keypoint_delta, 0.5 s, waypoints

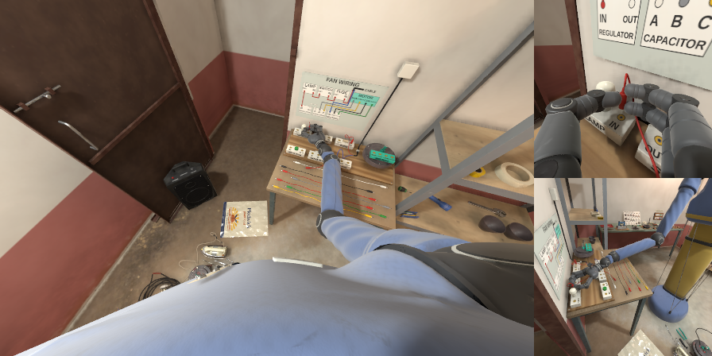R 293 865 964, -21 16 96, 98 -4 22, 3, tips 0 -14 159, 15 11 160, -15 13 160. Base. Camera 1735, 0 85 53, 100 0 0

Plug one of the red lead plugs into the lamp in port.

R502507498504501501495502500t500507496i500495497m500493497 B500500500
